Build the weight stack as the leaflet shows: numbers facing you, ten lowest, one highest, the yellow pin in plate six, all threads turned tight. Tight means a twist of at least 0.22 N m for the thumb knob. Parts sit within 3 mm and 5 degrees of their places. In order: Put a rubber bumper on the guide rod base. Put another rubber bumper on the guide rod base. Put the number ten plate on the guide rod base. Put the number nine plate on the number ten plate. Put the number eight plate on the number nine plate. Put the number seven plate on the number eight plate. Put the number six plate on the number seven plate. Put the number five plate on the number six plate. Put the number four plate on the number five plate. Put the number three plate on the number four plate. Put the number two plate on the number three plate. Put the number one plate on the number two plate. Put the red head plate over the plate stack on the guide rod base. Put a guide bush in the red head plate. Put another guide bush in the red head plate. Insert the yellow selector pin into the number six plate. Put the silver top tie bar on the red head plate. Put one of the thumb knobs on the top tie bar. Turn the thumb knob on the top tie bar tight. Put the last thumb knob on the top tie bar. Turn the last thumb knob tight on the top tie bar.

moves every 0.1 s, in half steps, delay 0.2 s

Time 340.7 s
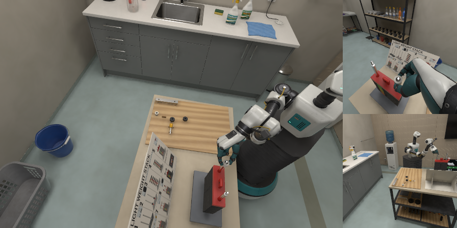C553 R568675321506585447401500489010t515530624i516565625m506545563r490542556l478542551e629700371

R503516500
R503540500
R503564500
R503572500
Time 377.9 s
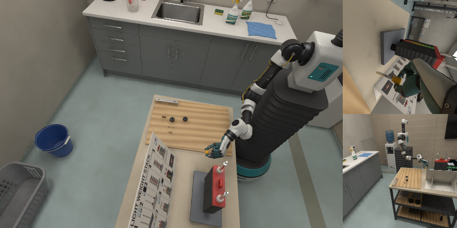C553 R567731356413550501506513401008t515530624i516562625m506545563r490543555l478542551e644709447

R539498463521474521500
R538498464521474521500
R539498463521472521500
R538498461520472522500
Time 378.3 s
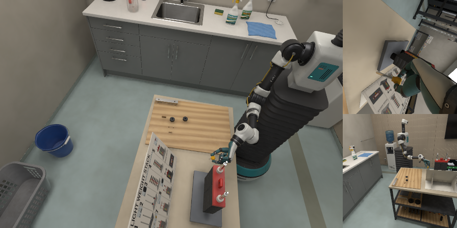C553 R575730348408537491521530407008t515530624i516562625m506545563r490543555l478542551e651710442

R536498463519474521500
R535498464520474520500
R535496464521474521500
R534498466520474522500
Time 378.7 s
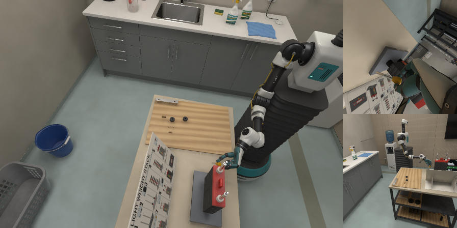C553 R582730339406525478532547418008t515530624i516562625m506545563r490543555l478542551e657709437

R533498463520474522500
R531498466520474522500
R529496464520474522500
R526498464520474522500
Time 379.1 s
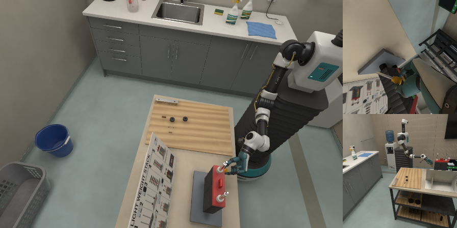C553 R588730331408515464537564432008t515530624i516562625m506545563r490543555l478542551e661708432

R525496463520474522500
R522496466520474522500
R518498467520474522500
R515498467520474522500
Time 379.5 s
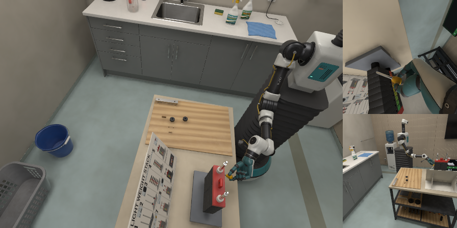C553 R593730323414507449536578449008t515530624i516562625m506545563r490543555l478542551e663706427

R512496467520474522500
R507494467517474522500
R502496469519474524500
R498496470519474524500
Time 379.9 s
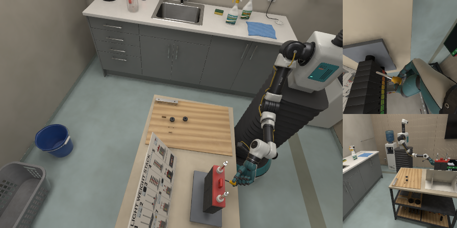C553 R596730315424502435531590468008t515530624i516562625m506545563r490543555l478542551e663704422

R495496470520474522500
R491494472519476524500
R490494473517476522500
R493496479516480518500
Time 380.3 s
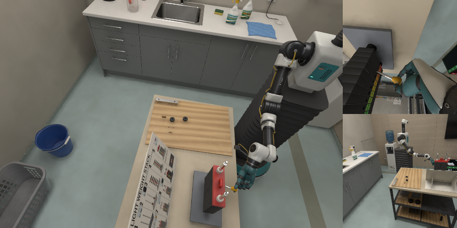C553 R596730308437500422519597485008t515530624i516562625m506545563r490543555l478542551e661700417

R493494482513484515500
R494494486510486513500
R494494492507490510500
hold
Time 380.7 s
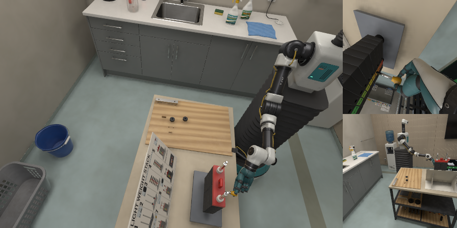C553 R594730303448501414508600497008t515530624i516562625m506545563r490543555l478542551e657696413

R503496500501498501500
hold
hold
hold
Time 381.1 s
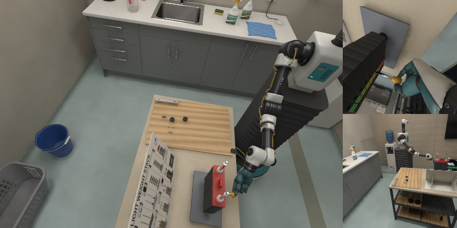C553 R593729302452502413505600500008t515530624i516562625m506545563r490543555l478542551e656695411

hold
hold
R503496503
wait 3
R496498501t503521493i503482494r500500501
R489496503t504525491i504478492
R486496503i504477491
R489494503t503524491i503476490
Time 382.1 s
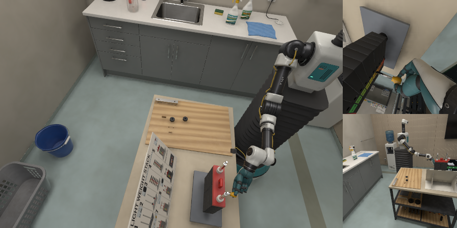C553 R593730303452502413505600500007t515531624i516562625m506545563r490543556l478542551e656695411

R492494503r500500499
R492494503
hold
R494496503
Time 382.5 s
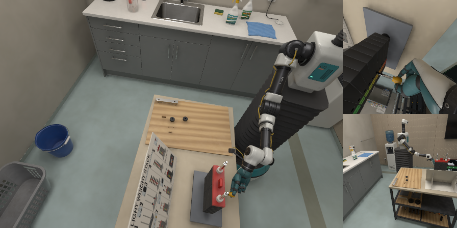C553 R591729303452502412505600500007t513532624i515562625m506545563r490543556l478542551e654694411

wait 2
R501494501
R510494501t507523491
R517496500
R518496498
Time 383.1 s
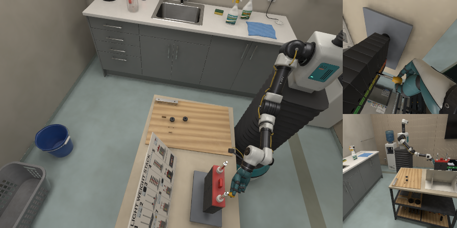C553 R591730303452502412505600500007t513532624i515563625m506545563r490543556l478542551e654694411

hold
hold
hold
Rt501523491
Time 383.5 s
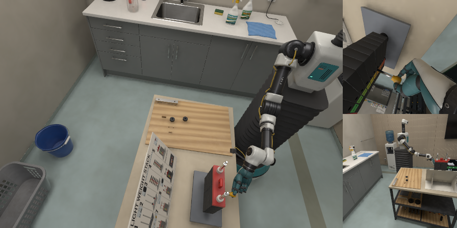C553 R593729303452502413505600500007t518532624i516563625m506545563r490543556l478542551e656694411

hold
R500496503
R494494503
R489494503
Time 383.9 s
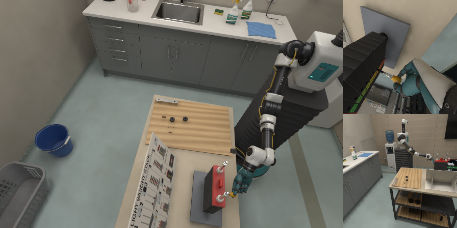C553 R593729303452502413505600500007t518532624i516563625m506545563r490543556l478542551e656694411

R489494503
R492494503t500523491
R490494504
R489494503
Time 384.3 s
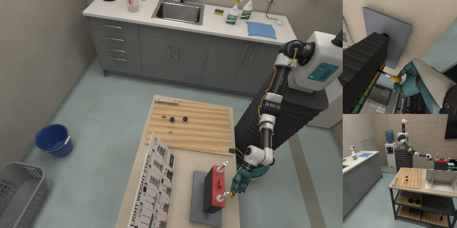C553 R591729303452502412505600500007t517532624i515563625m506545563r490543556l478542551e655694411

hold
R492494503
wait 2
R500494503
R507494501
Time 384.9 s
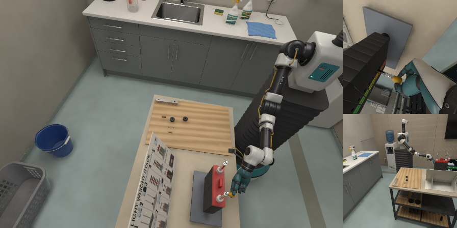C553 R591729303452502412505600499007t515532624i515563625m506545563r490543556l478542551e654694411

R511494500
R514494500
R514496500
hold
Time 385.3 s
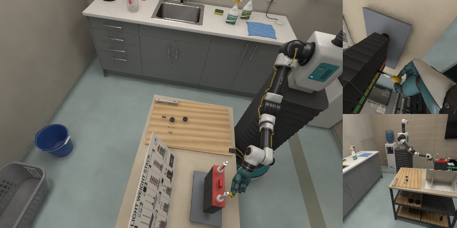C553 R591729303452502413505600500007t516532624i515563625m506545563r490543556l478542551e655694411

hold
hold
Rt500522492i504475490
R501496501500500503500
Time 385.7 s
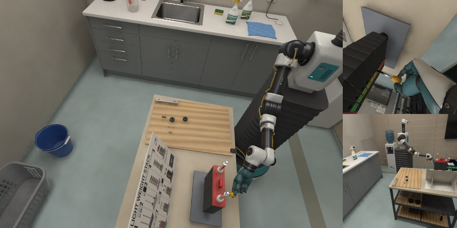C553 R593729303452502413505600500007t516532624i515563625m506545563r490543556l478542551e656694411

R500498500500498506500
R497498500500496506500
R492496503
R489496503
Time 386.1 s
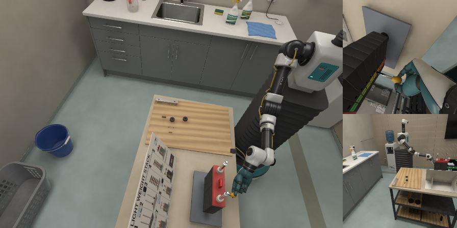C553 R593729302452501412503600500007t514532624i516563625m506545563r490543556l478542551e656694411

R489496503
R492496503
Rt504523492
hold
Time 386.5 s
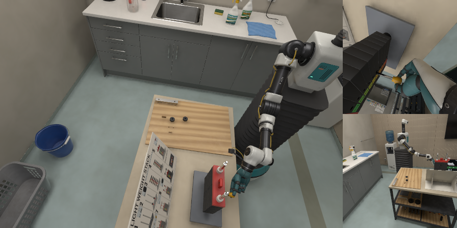C553 R591730302453501412502600500007t513532624i515563625m506545563r490543556l478542551e654694411

hold
R504494501
R511494500
R517496500
R520496500
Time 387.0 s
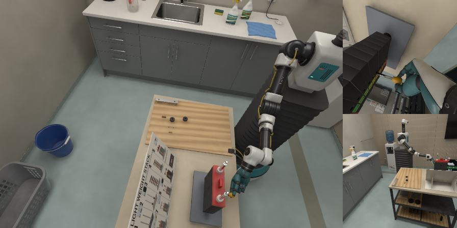C553 R591730303453501412502600500007t513532624i515562625m506545563r490543556l478542551e654694411

hold
hold
hold
hold
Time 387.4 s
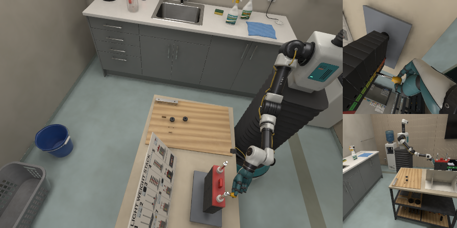C553 R593729302453501412502600500007t514532624i516562625m506545563r490543556l478542551e656695411

R500496503500500497500
R497496503500502492500
R497494503498502490500
R494494503498502493500t504523491
R493496504
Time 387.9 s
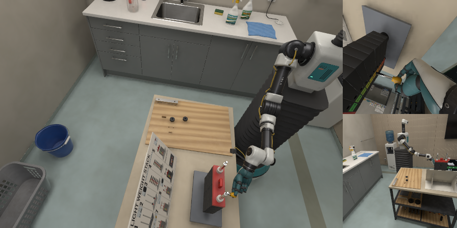C553 R593730303453502412504600500007t514532624i516562625m506545563r490543556l478542551e656694411

R490496504
R492496503
R492496503
hold
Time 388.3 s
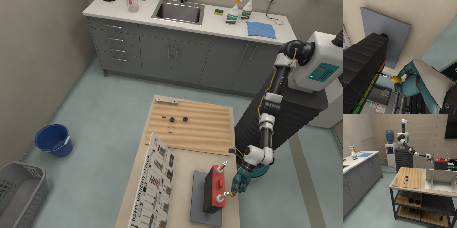C553 R591729303452503412508600499007t515532624i516562625m506545563r490543556l478542551e654694411

hold
hold
R492496503
R480496506
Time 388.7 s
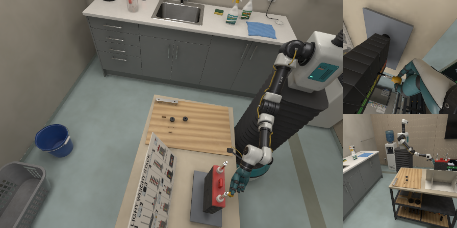C553 R589729303452503412508600499007t515532624i516562625m506545563r490543556l478542551e653694411

R472494506
R470496507
R472496506
R472494506
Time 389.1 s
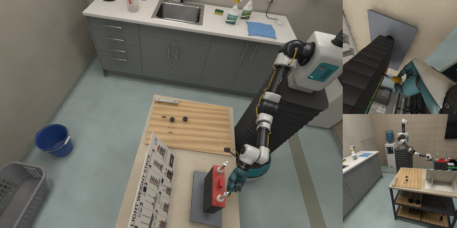C553 R585729304452503412508600499007t515532624i516562625m506545563r490543556l478542551e651693411

R475494506
R477496506
hold
R497494503
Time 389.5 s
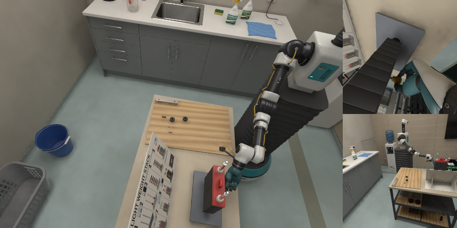C553 R579729305452503412508600499007t515532624i516562625m506545563r490543556l478542551e647691411

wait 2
Rt504518494i503481493
Rt501506498i501493498
Rt500499500i500501500
Rt500497500i500503500
Rt500495500i500505500
Rt500492500i500508500m500498503r500498504l500498504
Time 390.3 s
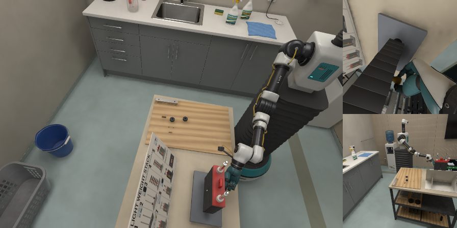C553 R578729305452503412508600499009t515531624i516564625m506545563r490543556l478542551e646690410

Rm500498507l500499503
Ri499503500m500499509r500498507l501498506
R503496503r500500504
R510496513m500501504r500500504l500500503
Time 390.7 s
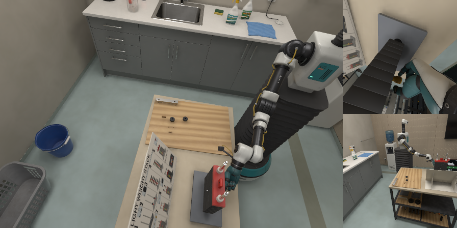C553 R578729305452503412508600499019t515523624i516571626m506543566r490541559l478540554e646690410

R516496527499502499500t500498501i500501500r500500502l500500502
R528498549499506496500m500500502r500500502
R532498567496510490500
R531504572494516483500m500500501r500499501l501500501
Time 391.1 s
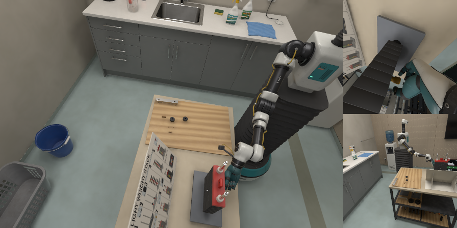C553 R579729307452503413508600499022t515521624i515572626m506543573r490541564l478539558e647693413

R521504565493524476500r500499501
R512506556491528472500
R506506548491528472500
R501506542491526472500
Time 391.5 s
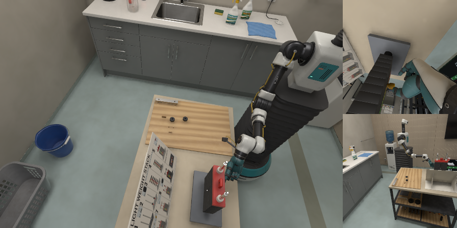C553 R584730321443506418519598494023t514520625i515573626m506543574r490540566l479539559e651703426

R498504540491526472500
R493502538491528472500
R491504535493528470500
R488502533493528470500
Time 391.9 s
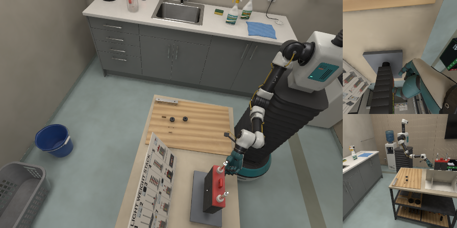C553 R584733330430515430536592483023t514520625i515573626m506543574r490540566l479539559e652707432

R486504531494526472500
R485502530493526473500
R485502530493528473500
R483502528494528472500
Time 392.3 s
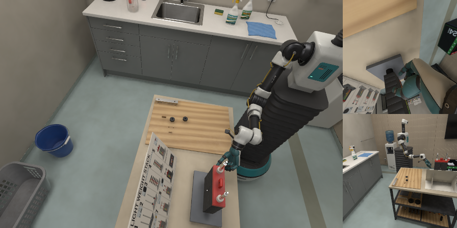C553 R581735338422527443550581470023t514520625i515573626m506543574r490540566l479539559e649707436

R481502529493528470500
R481500529493528470500
R481502529494526472500
R481502529494526472500
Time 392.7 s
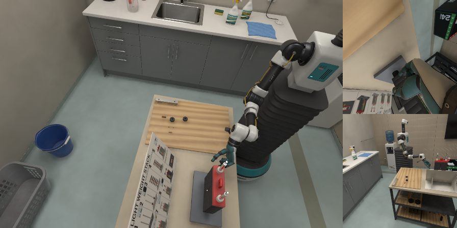C553 R577736344419541457558568455023t514520625i515573626m506543574r490540566l479539559e644706439

R479502527494528472500
R481502526494528472500
R479500527494528472500
R479502527494528472500
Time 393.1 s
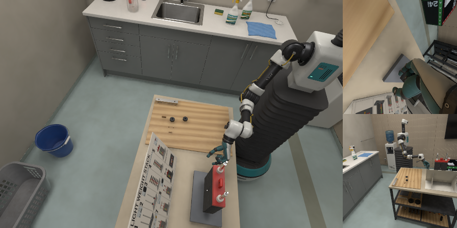C553 R573738350422555471560554441023t514520625i515573626m506543574r490540566l479539559e637705442

R479502527494528472500
R479502527494528472500
R479500527494528472500
R479500527495528473500
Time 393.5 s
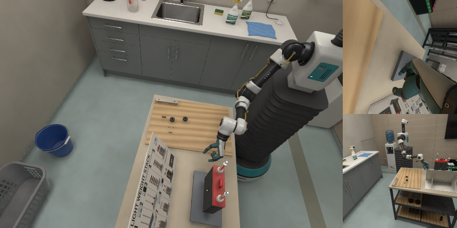C553 R568740356430569483556539427023t514520625i515573626m506543574r490540566l479539559e631702445

R479500527495528473500
R476500527494528472500
R478502529494528472500
R478502529494528472500
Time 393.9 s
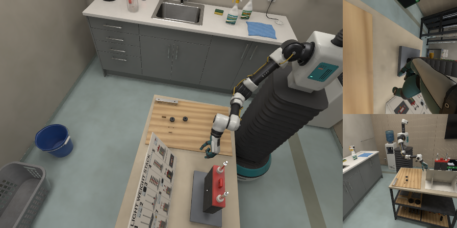C553 R564741362443582493547526415023t514520625i515573626m506543574r490540566l479539559e624699448

R479502530494528472500
R479500527494528472500
R479500530495528473500
R479500530495528473500
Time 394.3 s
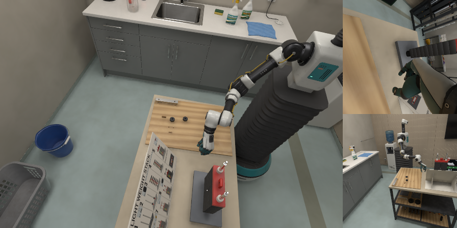C553 R560743368460591499533514406023t514520625i515573626m506543574r490540566l479539559e618695452

R479502530494528472500
R481500529494528472500
R481500529495528473500
R485500527497524477500
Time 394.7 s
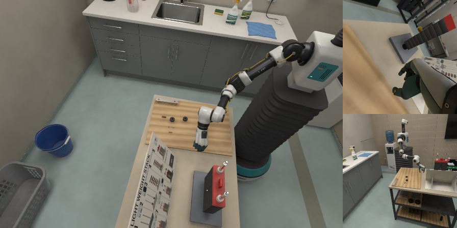C553 R556744374479598502515505401023t514520625i515573626m506543574r490540566l479539559e613691456

R488500521496520482500
R492498517497514486500
R494496511498510490500
R499496507499506496500
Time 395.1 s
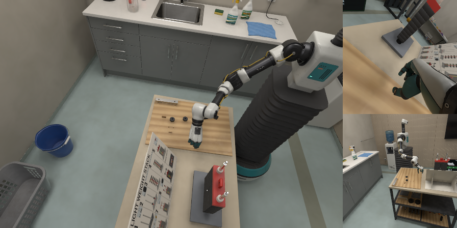C553 R552745379496600501498501400023t514520625i515573626m506543574r490540566l479539559e609687459

R501496501
hold
hold
hold
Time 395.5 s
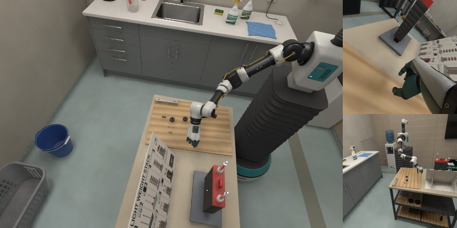C553 R552745381500600500493500400023t514520625i515573626m506543574r490540566l479539559e608687460

Rt501499500i500501500m500500501
Rt500493501i501510502m499500509
Rt500481501i503517501m498514534
Rt500473499i506526499m499544547
Rt501475497i507522497m499558538
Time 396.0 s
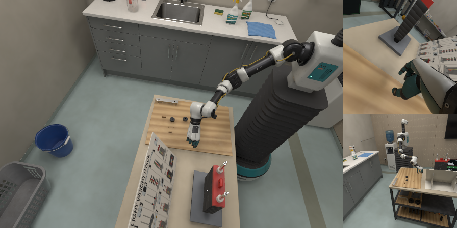C553 R552745380500600500493500400030t515516626i516580627m506543580r490540566l479539559e608687460

Ri506514497m502542516
Rt500494498m502522501
Ri501503499m501511499
Rm500507500
